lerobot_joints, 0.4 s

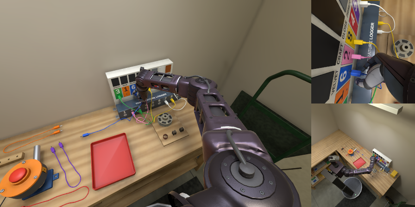R joints 69 48 -80 71 66 -61 161, 636 -279 130, 70 39 -61, -29 -62 -73, 12, tips 13 22 104, 13 57 105, 6 37 62, -8 34 56, -18 32 50. Torso joints 763. Base. Head -37 46. Camera 116 -24 638, 55 -43 -71, -60 -80 1
{"j1.pos": 69.2, "j2.pos": 47.7, "j3.pos": -79.6, "j4.pos": 70.6, "j5.pos": 66.1, "j6.pos": -61.4, "j7.pos": 161.1, "grip.pos": 16, "thumb_x.pos": 13.1, "thumb_y.pos": 21.8, "thumb_z.pos": 104.1, "index_x.pos": 12.7, "index_y.pos": 57.2, "index_z.pos": 104.8, "middle_x.pos": 5.7, "middle_y.pos": 36.6, "middle_z.pos": 62.2, "ring_x.pos": -8.2, "ring_y.pos": 34.0, "ring_z.pos": 55.8, "little_x.pos": -18.1, "little_y.pos": 32.4, "little_z.pos": 50.2, "t1.pos": 763.0, "forward.pos": 0.0, "left.pos": 0.0, "turn_left.pos": 0.0, "pan.pos": -36.9, "tilt.pos": 46.0}

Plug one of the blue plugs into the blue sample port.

{"j1.pos": 68.8, "j2.pos": 49.0, "j3.pos": -79.6, "j4.pos": 73.2, "j5.pos": 65.6, "j6.pos": -61.6, "j7.pos": 162.4, "grip.pos": 16, "thumb_x.pos": 12.9, "thumb_y.pos": 21.7, "thumb_z.pos": 104.1, "index_x.pos": 12.3, "index_y.pos": 57.9, "index_z.pos": 104.7, "middle_x.pos": 5.6, "middle_y.pos": 37.0, "middle_z.pos": 62.1, "ring_x.pos": -8.2, "ring_y.pos": 34.0, "ring_z.pos": 55.9, "little_x.pos": -17.2, "little_y.pos": 32.4, "little_z.pos": 49.7, "t1.pos": 763.0, "forward.pos": 0.0, "left.pos": 0.0, "turn_left.pos": 0.0, "pan.pos": -36.9, "tilt.pos": 46.0}
